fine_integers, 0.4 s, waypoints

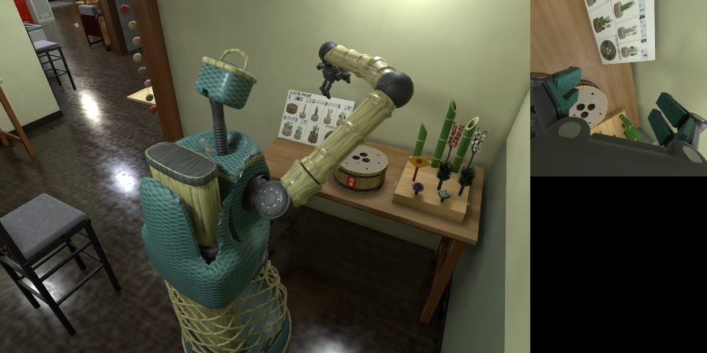R 820 -29 377, 48 1 -88, 82 -36 45, 112. Base. Camera -629 -738 1020, 62 51 -59, 61 -79 -3
81975,-2939,37656,23138,15827,6012,11191,0,0,0

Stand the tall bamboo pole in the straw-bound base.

89116,-18496,37257,26071,8392,8315,11194,2,0,-2
